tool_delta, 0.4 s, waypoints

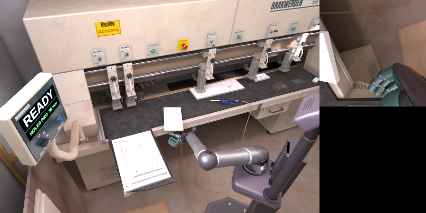R 89 1253 1140, -75 17 64, 19 98 -4, 32, tips 15 23 125, 21 70 126, 4 70 125, -13 71 122, -27 73 110. Base. Camera 1327, 0 64 77, 100 0 0

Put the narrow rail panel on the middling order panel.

R543529509508556511499t500500500i500500500m501500501r500501500l500499500
